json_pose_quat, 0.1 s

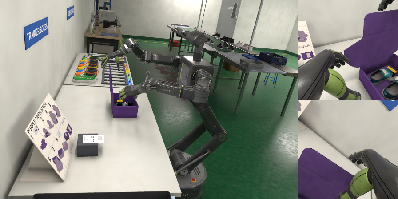R 653 -17 330, 16 -1 -99, 99 1 16, 96, tips 15 -13 123, 21 106 124, 4 106 125, -13 107 122, -28 103 103. L 544 216 215, 3 -59 -81, -99 11 -12, 83, tips 15 1 125, 21 -96 125, 4 -97 125, -12 -97 122, -27 -95 107. Base. Camera 781 1703 839, -23 -89 -39, -97 20 12
{"right": {"position": [0.653, -0.017, 0.330], "rotation": [0.058, 0.701, 0.709, 0.053], "gripper": 0.096, "thumb": [0.015, -0.013, 0.123], "index": [0.021, 0.106, 0.124], "middle": [0.004, 0.106, 0.125], "ring": [-0.013, 0.107, 0.122], "little": [-0.028, 0.103, 0.103]}, "left": {"position": [0.544, 0.216, 0.215], "rotation": [0.190, 0.618, -0.722, 0.246], "gripper": 0.083, "thumb": [0.015, 0.001, 0.125], "index": [0.021, -0.096, 0.125], "middle": [0.004, -0.097, 0.125], "ring": [-0.012, -0.097, 0.122], "little": [-0.027, -0.095, 0.107]}, "base": [0.000, 0.000, 0.000]}

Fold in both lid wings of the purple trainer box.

{"right": {"position": [0.650, -0.016, 0.287], "rotation": [0.033, 0.702, 0.711, 0.027], "thumb": [0.015, -0.012, 0.123], "middle": [0.004, 0.107, 0.125]}, "left": {"position": [0.555, 0.214, 0.222], "rotation": [0.220, 0.656, -0.670, 0.268], "gripper": 0.082, "thumb": [0.015, 0.002, 0.125], "index": [0.022, -0.096, 0.125], "middle": [0.004, -0.096, 0.125], "ring": [-0.012, -0.095, 0.122], "little": [-0.027, -0.097, 0.107]}}
